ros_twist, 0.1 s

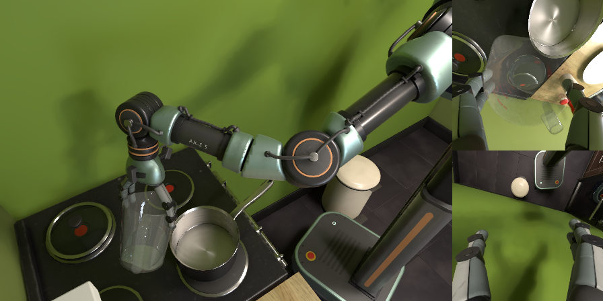R 315 -324 1455, 0 0 -100, 0 100 0, 126, tips 0 -75 146, 12 74 147, -12 74 147. L 404 718 1140, -16 27 -95, -98 -16 11, 112, tips 0 67 146, 12 -63 147, -12 -62 147. Camera 24 893 1763, 44 -51 -74, -76 -65 0

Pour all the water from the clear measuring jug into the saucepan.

right_twist: {linear: {x: 0.000, y: 0.000, z: 0.000}, angular: {x: 0.00, y: 0.00, z: 0.00}}
right_gripper: {position: 0.126}
right_thumb: {thumb_x: 0.000, thumb_y: 0.000, thumb_z: 0.000}
right_index: {index_x: 0.000, index_y: 0.000, index_z: 0.000}
right_middle: {middle_x: 0.000, middle_y: 0.000, middle_z: 0.000}
left_twist: {linear: {x: -0.067, y: 0.021, z: -0.018}, angular: {x: -0.01, y: 0.36, z: -0.61}}
left_gripper: {position: 0.097}
left_thumb: {thumb_x: 0.000, thumb_y: 0.000, thumb_z: 0.000}
left_index: {index_x: 0.000, index_y: 0.000, index_z: 0.000}
left_middle: {middle_x: 0.000, middle_y: 0.000, middle_z: 0.000}
